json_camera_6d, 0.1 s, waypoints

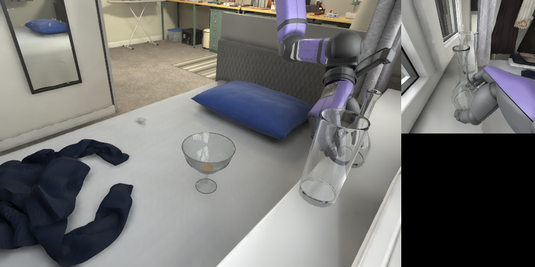R 300 24 512, 30 95 -3, -85 25 -46, 58, tips 17 10 123, 22 83 123, 4 84 123, -13 79 119, -27 78 107. Base. Camera 693, 3 -85 -53
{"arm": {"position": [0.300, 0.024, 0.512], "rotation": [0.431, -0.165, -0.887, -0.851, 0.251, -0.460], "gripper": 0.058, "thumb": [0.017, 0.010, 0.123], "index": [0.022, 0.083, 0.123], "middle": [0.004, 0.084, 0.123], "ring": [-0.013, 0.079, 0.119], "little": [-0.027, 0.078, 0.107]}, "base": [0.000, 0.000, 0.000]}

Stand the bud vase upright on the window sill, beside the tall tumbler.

{"arm": {"position": [0.300, 0.023, 0.511], "rotation": [0.431, -0.166, -0.887, -0.851, 0.250, -0.461], "gripper": 0.044, "thumb": [0.017, 0.023, 0.121], "index": [0.022, 0.076, 0.123], "middle": [0.004, 0.079, 0.122], "ring": [-0.013, 0.078, 0.119], "little": [-0.027, 0.078, 0.107]}, "base": [-0.001, 0.000, 0.000]}
